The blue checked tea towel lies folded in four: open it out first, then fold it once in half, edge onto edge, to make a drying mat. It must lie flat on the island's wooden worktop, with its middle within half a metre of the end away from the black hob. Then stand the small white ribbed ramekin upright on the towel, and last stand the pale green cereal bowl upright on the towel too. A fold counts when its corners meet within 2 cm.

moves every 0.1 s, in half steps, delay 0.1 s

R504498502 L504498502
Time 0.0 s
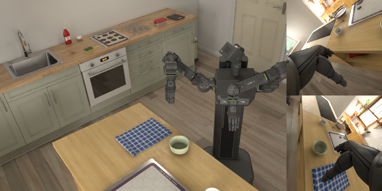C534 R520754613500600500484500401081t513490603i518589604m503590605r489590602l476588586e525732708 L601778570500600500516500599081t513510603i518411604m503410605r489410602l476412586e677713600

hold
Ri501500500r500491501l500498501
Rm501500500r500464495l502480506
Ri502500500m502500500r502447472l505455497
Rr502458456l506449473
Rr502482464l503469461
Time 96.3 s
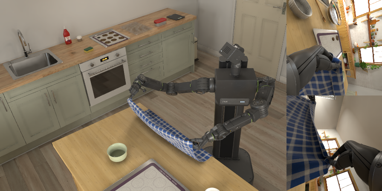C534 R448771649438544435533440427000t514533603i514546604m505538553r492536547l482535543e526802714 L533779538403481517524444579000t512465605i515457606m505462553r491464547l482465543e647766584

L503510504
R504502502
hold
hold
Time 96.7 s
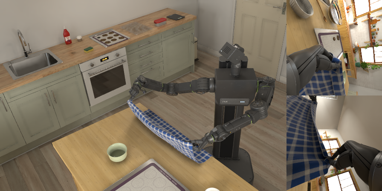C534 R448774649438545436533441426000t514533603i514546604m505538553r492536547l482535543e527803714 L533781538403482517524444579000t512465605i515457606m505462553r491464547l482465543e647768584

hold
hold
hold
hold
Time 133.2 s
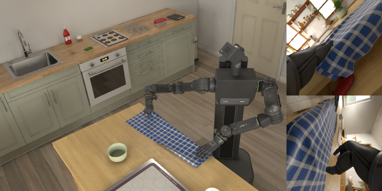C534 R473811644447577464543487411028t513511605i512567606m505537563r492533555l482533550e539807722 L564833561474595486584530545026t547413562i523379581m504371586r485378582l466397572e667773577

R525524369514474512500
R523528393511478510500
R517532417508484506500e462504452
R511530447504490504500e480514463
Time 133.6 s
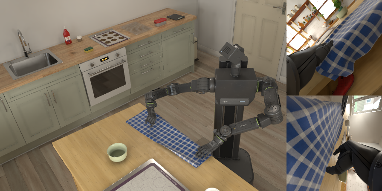C534 R476815624448577463556498417028t513511605i512567606m505537563r492533555l482533550e528803714 L564833561474596486584530545025t547413562i523379581m504371585r485378582l466397572e667773577

R506526470e491516473
R505516487
hold
Lm500504506
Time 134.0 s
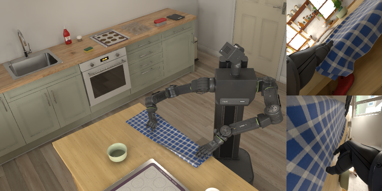C534 R477819618448576462558500419028t513511605i512567606m505537563r492533555l482533550e525805710 L564833561474596486584530545025t547413562i523379581m504371585r485378582l466397572e667773577

R502500501
R502500501
Lm500505505
hold
hold
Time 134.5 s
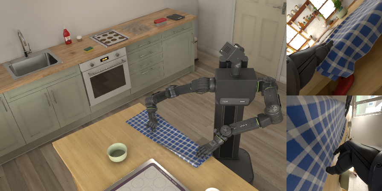C534 R477819618448576462559500419028t513511605i512567606m505537563r492533555l482533550e525806709 L564833561474595486584530545025t547413562i523379581m504372586r485378582l466397572e667773577

Lm500505505
Lm500505504
R502502501 Lm500505504
R502506501 Lm500505503
R502508501 Lm500504502
R502510501 Lm500502499
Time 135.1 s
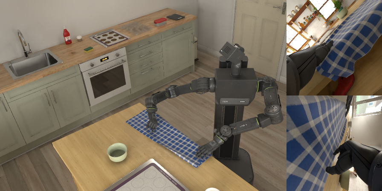C534 R477820618448576462559500419028t513511605i512567606m505537563r492533555l482533550e525806709 L564833561473595486584530545025t547413562i523379581m504372586r485378582l466397572e667773577

R502510501
R504510502 Lm499504503
R504510502 Lm499503503
R502510501
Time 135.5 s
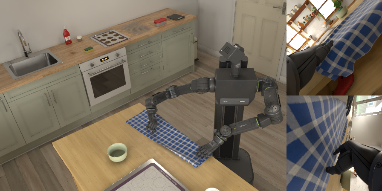C534 R477822618448576462559500419028t512511605i512567606m505537563r492533555l482533550e526806710 L564833561474596486584529545025t547413562i523379581m504372584r485378581l466397572e667773577

R502498501t501500500i501500500 L502498501500500500500m500502504
hold
Lm500504505
Rt502499500 Lm500503504
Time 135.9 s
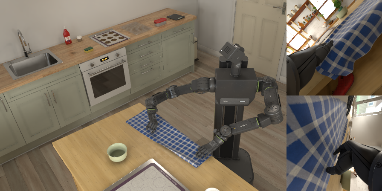C534 R477822618448576462558500419028t512511604i512567605m505537563r492533555l482533550e526807710 L564833561474596486584530545025t547413562i523379581m504371585r485378581l466397572e667773577

hold
Ri501500500
Rt502500500
Lm500502503
Ri501501500 L502502501
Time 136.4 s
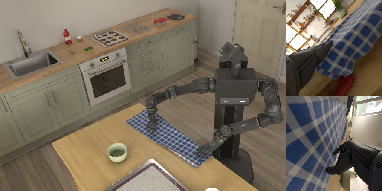C534 R477822618448576462558500419029t512511604i513567605m505537563r492533555l482533550e526806709 L564833561474595486584530545025t547413562i523379581m504372586r485378582l466397572e667773577

R500502500
R498502499 L500502500
R496504498 L498502499m499503503
R495504497 L492504494
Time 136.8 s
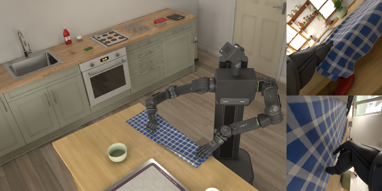C534 R477822618448576462558500419029t513511604i513568605m505537563r492533555l482533550e526806709 L564833561473595486584530545026t547413562i523379581m504371586r485378582l466397572e667773577

R491502495500502500500i500500499 L486504488501502498500
R487500494500504500500 L478506482
R484498492500506500500i499500500 L471506477501504498500
R484498492500506500500 L469506473501504498500
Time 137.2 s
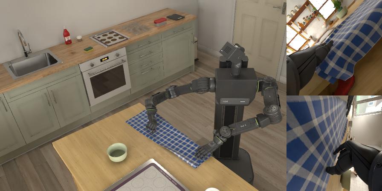C534 R476822617448576462558500418029t513511604i513568604m505537563r492533555l482533550e525806709 L563833559473595486585530544026t547413562i523379581m503370585r485378581l466397572e665773578

R484496492500506500500 L468508470501504498500m500504504
R484494492500506500500 L468508470501504498500
R485494490500506500500 L467510472501504498500m500505505r501501502
R485494490500506500500 L467510472501504498500i500501502m500505506
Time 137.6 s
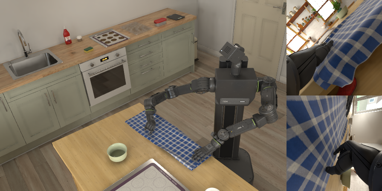C534 R473821616446577464555500417029t514511604i512568605m505537563r492533555l482533550e524805707 L557834555473595486586531542027t547413562i523379580m504370583r485377580l466397572e659772579

R483496489500506500500t499500500 L467510472502504496500i499502503m499506507r500502503
R479498487500506500500 L467510472504504497500m499507508
R478502487500508500500 L467510472502504496500i499502502m499508509r500504504
R478504487t499500500 L467510472i500502503r500504505
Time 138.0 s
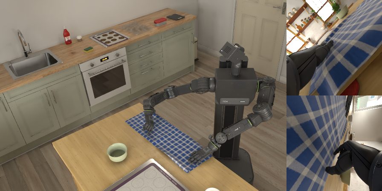C534 R470821614445577466552500415029t513511604i512568605m505537563r492533555l482533550e522804705 L552834550472595487587531539028t547413562i523377579m504368582r485376579l466397571e651770583

R478504487500506500500 L470510476502502496500i500503503m499509510r500505505
R481504488 L476512481503502495500i500505505m499510511l501500500
R485504490499504502500 L484512487r500505505
L492514494
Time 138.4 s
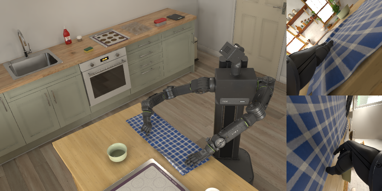C534 R466822613445577468550500413029t513511604i512568605m505537563r492533555l482533550e520803703 L546834546470595487587533537027t547413562i522379580m504369583r485377580l466397572e644774587

Lm499510511
R496502498 Li500504504l499500500
Lm499511511r500505505
Li500504505
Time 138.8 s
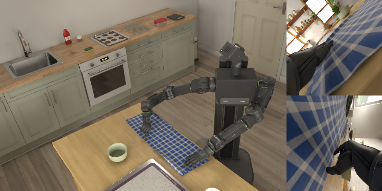C534 R465822612444576468549500413029t512511604i512568605m505537563r492533555l482533550e519803702 L545834544470594486587533537026t547413562i522379580m504369584r485378581l467397571e642778588

Lm499511511
Rt501500500 L505514503506500492500m499512511r500504505
hold
Ri501499500
R501502498i501499501 L505512503505500491500m499512512r500505506
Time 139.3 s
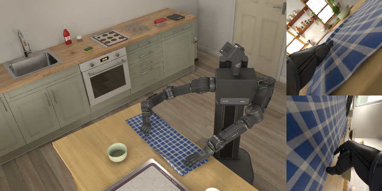C534 R465822612444576468549500413029t512511604i512568605m505537563r492533555l482533550e519803702 L544834544469594487587534536026t547413562i522379581m504370584r485378581l466397571e642779588

R499502497 L504510504i499505505
R499504497 L504508504e496510503
R494504495 L504508504m499513512e496510503
R490504493501498498500 Li500504505e501516503
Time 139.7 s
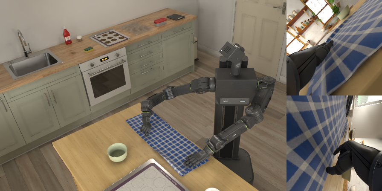C534 R465822612444576468549500413029t512511604i513568606m505537563r492533555l482533550e519803702 L544834544470594487587533536025t547413562i522380581m503371585r485378582l466397571e642779588

R485504490t501500501 L505510503
R481504488502496501500 L505510503m500512512
R479504487502496501500 L505508503r501504504
R479506485500496500500i500500499 L506502505i500503503
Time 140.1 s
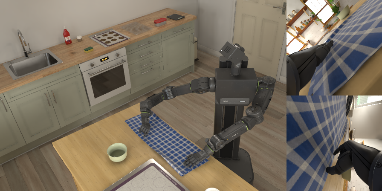C534 R463822611444577468550499413029t512511605i513567606m505537563r492533555l482533550e518802701 L545834544470594487587533536025t547413562i522380582m503371586r485379583l466397571e643780588

R481506488500496500500 L510490507r501504503e511490492
R487506491t502500500 L515478510e519482485
R491504495 L527464514503496490500i501501501m500510509e534470477
R495504497500498500500 L538454517500494487500i501499498r500500499e541456472
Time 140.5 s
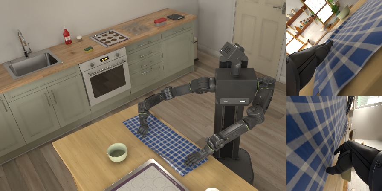C534 R460822609445576467552500414029t511511605i512567605m505537563r492533555l482533550e516801698 L545832545471595488588531537022t547413562i522382585m503374589r486382585l466397571e645779586

L556454522496488480500i500497497r500498498e558454469
Rt504500500i501500501 L572458525493482474500i500497497m500498498e564458470
L588464526491476469500m500493494r500498499e565474472
Rt504501499 L597472526489472463500m500492493r500498499e558484478
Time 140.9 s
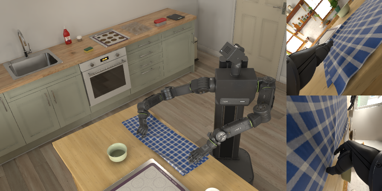C534 R460822608445576466552500415029t512511605i512568605m505537563r492533555l482533550e516801698 L553826548481597485588524541020t546413562i523380582m503381596r486381584l466397571e653772582

L602476524488472462500m500493493r499498498e552484481
L599480525488474462500m500496495e542470488
L590490525490478466500e531472491
L578498524492482471500e521474495
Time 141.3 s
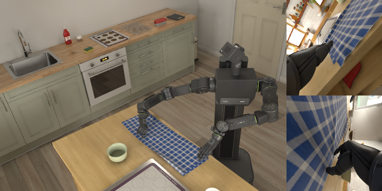C534 R460822608445576466552500415029t512511604i512568605m505537563r492533555l482533550e516801697 L569822551502598478585510552025t546413562i523380582m503372587r485379582l466397571e662769578

L559508521495486479500
Rt503501501 L541514516
L524512510499496493500
Rt504501501
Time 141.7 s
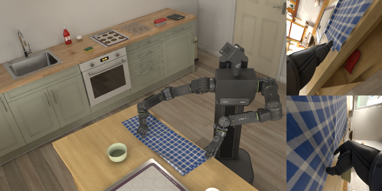C534 R460822608445576466552500415029t512511604i512568605m505537563r492533555l482533550e516801697 L579823554515596475581503559025t546413562i523380582m503372586r485378582l466397571e666766577

L505504503
hold
Ri502500500
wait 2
Ri501500500
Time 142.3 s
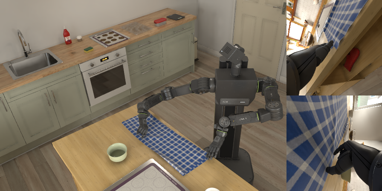C534 R460822608445576466552500415029t513511605i513568605m505537563r492533555l482533550e516801697 L581824555517595475580501560025t546413562i523380582m503372586r485378582l466397571e666766577

hold
L499500502
hold
hold
L500500500
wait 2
R503492499
R508476497t504501500 L503502499
R518458487499500497500i500499500
R533444474496500496500t501501500 L505504498
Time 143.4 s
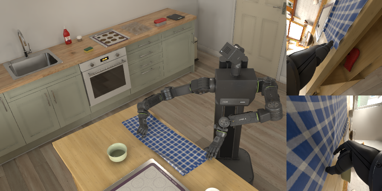C534 R460821608445577466552500415029t515511605i514568605m505537563r492533555l482533550e515801697 L580824555517595475580501560025t546413562i523380582m503372586r485378582l466397571e666766577

R553444453495500493500t497500500i499500500e487476487 L507504499
R570448432491498491500e483474480 L504506500
R584458413488498487500e480472474 L503506499
R594464402488498485500e477472466 L502508501
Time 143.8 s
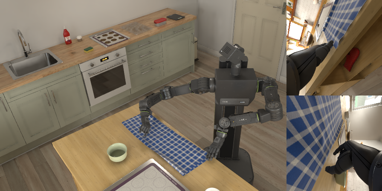C534 R466813602447577465552496415028t514512605i513567605m505537563r492533555l482533550e514798696 L581825554517595475580501560025t546413562i523380582m503372586r485378582l466397571e667767577

R599468397486498484500e473466460 L502506501
R602468395486498484500 L503506504
R605470394486498484500 L503506504
R603474393486498484500
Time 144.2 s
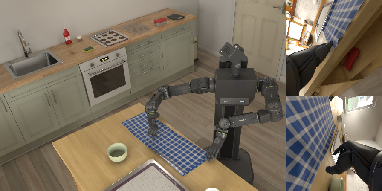C534 R481808585454579459552487416028t513512605i513567605m505537563r492533555l482533550e510793690 L581826554517595475580501560025t546413562i523380582m503372586r485378582l466397571e666767577

R602482390487502482500 L502504501
R601492389487504482500
R597500388488508483500
R596508389489508481500e492342382
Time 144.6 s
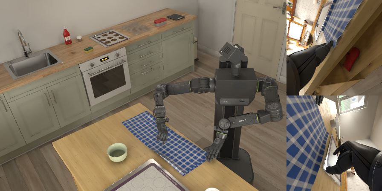C534 R497805567460580455549477416028t513512605i513567605m505537563r492533555l482533550e504780680 L581827554517595475580501560025t546413562i522379581m503372586r485378582l466397571e666768577

R599514389489508481500
R607518386490506479500
R609520382490506479500e526464354 Li500501501
R605522385492506480500e534478361
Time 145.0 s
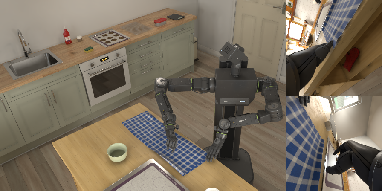C534 R510806550465581453542469415028t513512605i513567605m505537563r492533555l482533550e504759662 L581827554517595475580501560025t546413562i522379581m503372586r485378582l466397571e666768577

R594524397491506482500e538490376
R579526414492506485500e540496390
R558530438e537494413 Li500502501
R539534457e532494431
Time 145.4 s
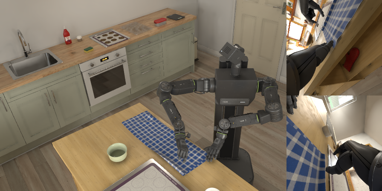C534 R525811533471582451535462415028t513512605i513567605m505537563r492533555l482533550e509756641 L581827554517595475580501560025t546413562i522379581m503372586r485378582l466397571e666768577

R524532474e528490449
R514526485e521494463 Li500502502
Re513496478 Li500502503
hold
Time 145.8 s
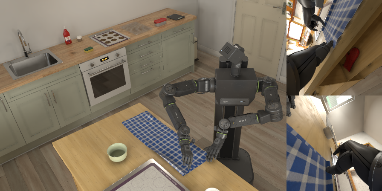C534 R530816527472582450533460415028t513512605i513567605m505537563r492533555l482533550e514754632 L581827554517595475580501560025t546413562i522380581m503372586r485378582l466397571e666768577

hold
Li501501502
hold
hold
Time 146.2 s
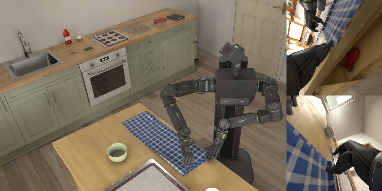C534 R530817527472582450533460415028t513512605i513567605m505537563r492533555l482533550e514754631 L581827554517595475580501560025t546413562i522379581m503372586r485378582l466397571e666768577

hold
R502502501
R502506501
R502508501e505502491
R504510502e507496490
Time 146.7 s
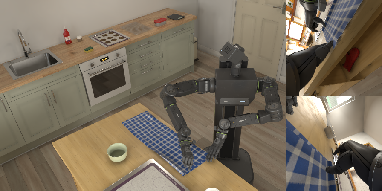C534 R530817527472582450533460415028t513512605i513567605m505537563r492533555l482533550e514754631 L581827554517595475580502560025t546413562i522379582m503372586r485378582l466397571e666768577

R504510502e508496488 Li501502501
R504510502e507498490
R501512503t500499500e505502489
R502498501e501502498 L502498501500500500500
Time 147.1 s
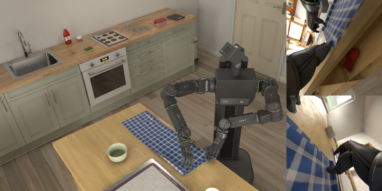C534 R530819527472582450533460415027t512513604i513567605m505537563r492533555l482533550e515754630 L581827554517595475580502560025t546413562i522380581m503372586r485378582l466397571e666768577

R500496500
Rt502497500
Rt502497500
hold
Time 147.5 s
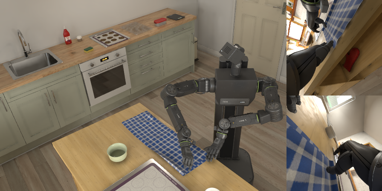C534 R530819527472582450533460415027t512512604i513567605m505537563r492533555l482533550e515754630 L581827554517595475580502560025t546413562i523380582m503372586r485378582l466397571e666768577

Rt501497500 Li500501502
hold
R500498500 Li500500501
R498498499
R494498495t502497500
R489498490
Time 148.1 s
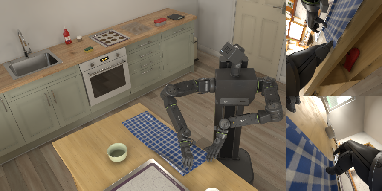C534 R530819526472582450533460415029t513511604i513567605m505537563r492533555l482533550e515754630 L581827554517595475580502560025t546413562i523380582m503372586r485378582l466397571e666768577

R487498487e509498487
R484500483t500498500e512498481
R484500483e513494482
R484500483t499499501e512500481 Li500501500
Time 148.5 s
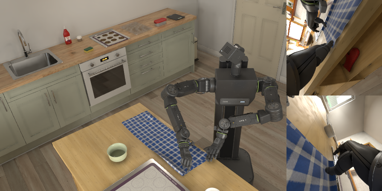C534 R528818524473582450533460415030t514510604i513567605m505537563r492533555l482533550e516753629 L581827554517595475580502560025t546413562i523380582m503372586r485378582l466397571e666768577

R487500487e510502485
R492500489t499500501e509502487
hold
hold
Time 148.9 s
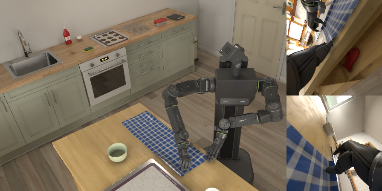C534 R526818522472582450533460415029t512510605i513567605m505537563r492533555l482533550e518752627 L581827554517595475580502560025t546413562i523380581m503372586r485378582l466397571e666768577

hold
Rt501500499 Li500500501
hold
Li500500501
R502498501
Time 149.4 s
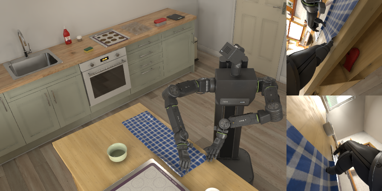C534 R525819522472582450533460415029t512511604i513567605m505537563r492533555l482533550e518752626 L581827554517595475580502560025t546413562i523380581m503372586r485378582l466397571e666768577

Li500501500
hold
R500498500 Li500500499
R497498496 Li500501500
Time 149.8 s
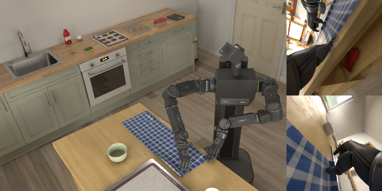C534 R525819522472582450533460415029t512511604i513567605m505537563r492533555l482533550e518752626 L581827554517595475580502560025t546413562i522380583m503372586r485378582l466397571e666768577

R496498496e505504491 Li500500499
R496498496e505504491 Li500500499
R495498497e506498492 Li500500498
R496498498t500500501 Li501500497
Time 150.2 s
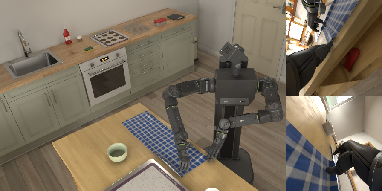C534 R524819521472582450533460415029t513511604i513567605m505537563r492533555l482533550e518752626 L581827554517595475580502560024t546413562i522381583m503372586r485378582l466397571e666768577

hold
Li501498494
R500500500
Li500497499
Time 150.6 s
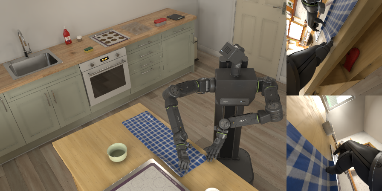C534 R524818521472582450533460415028t513511605i513567605m505537563r492533555l482533550e519752625 L581827554517595475580502560025t546413562i523380580m503372586r485378582l466397571e666768577

Li500498499
Rt500499500 Li500502504
hold
R502496501t500499499 L502496501
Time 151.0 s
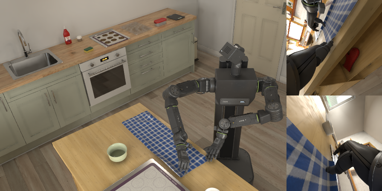C534 R524819520472582450533460415028t513512605i513567605m505537563r492533555l482533550e519752625 L581827554517595475580501560026t546413562i523378578m503372586r485378582l466397571e666768577

R502488501 L504488502
R502480496 L508476502
R496470489 L520458501
R491466482 L536444500
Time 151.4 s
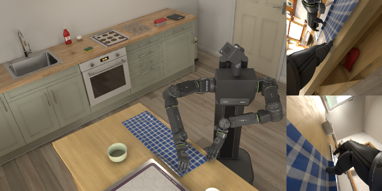C534 R523818520472582450533460415029t513511604i513567605m505537563r492533555l482533550e519751625 L581826554517595475580501560025t546413562i523379581m503372586r485378582l466397571e667767577

R486472475 L553438497
R480484472 L565440495
R480502477e517512475 L572446494e569464497
R481514488e517508475 L572454494
